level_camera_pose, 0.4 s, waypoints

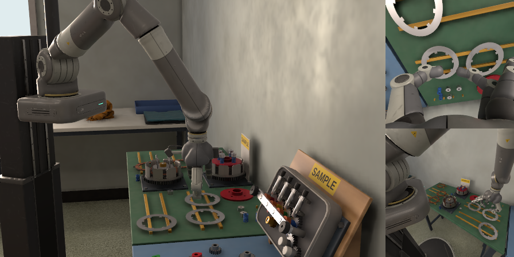R 14 518 1373, 1 100 4, 8 -4 100, 27, tips 0 -26 158, 30 124 157, 0 24 160, -30 124 157. Base. Camera 594, 0 22 98, 100 1 0
R504630593501600504508496600027t500500500i500500500m500500500r500500500 B500500500

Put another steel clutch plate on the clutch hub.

R510634577500600503479497598027t500499500r500501499
